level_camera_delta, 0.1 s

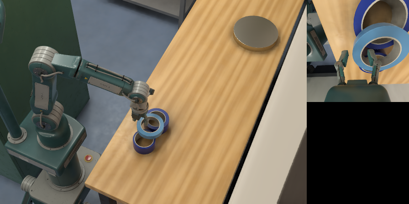R -42 1502 952, 1 100 0, 91 -1 -42, 42. Base. Camera 1570, 1 82 57, 100 -1 0

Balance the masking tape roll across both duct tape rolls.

R499474500499500501528 B500500500
